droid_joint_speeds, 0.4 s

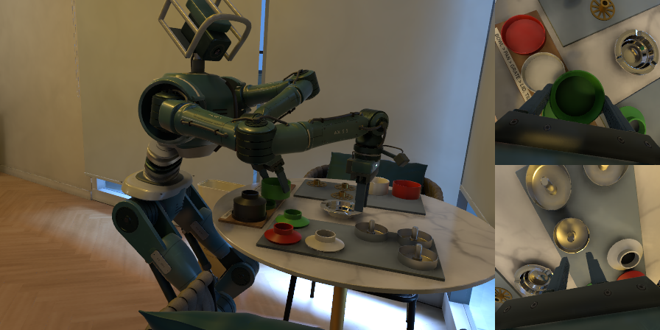R joints 83 29 -76 72 81 -99 53, 560 -174 839, -1 0 -100, -18 -98 0, 33. L joints 105 -11 -105 108 -88 95 -16, 308 -39 824, 30 34 -89, 75 -66 0, 89. Torso joints 265. Base. Camera 556 -1164 1159, -28 93 -24, 95 30 4

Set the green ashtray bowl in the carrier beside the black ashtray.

[0.04, -0.19, 0.00, -0.44, -0.06, 0.05, -0.24, 0.70, -0.01, -0.14, 0.05, 0.01, 0.06, 0.04, 0.18, 0.24, 0.000, 0.000, 0.000, 0.000]
